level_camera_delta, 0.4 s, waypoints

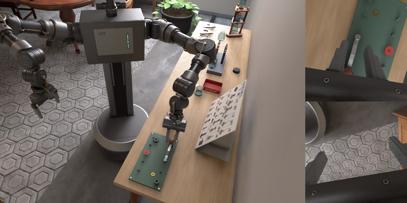R -498 802 743, 0 100 0, -41 0 -91, 110. L 121 899 623, -14 87 -48, -96 -1 26, 30. Base. Camera 1764, 2 70 71, 100 -3 0

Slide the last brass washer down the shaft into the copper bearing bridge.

R500501500500500500500 L486557418499480499500 B500500500
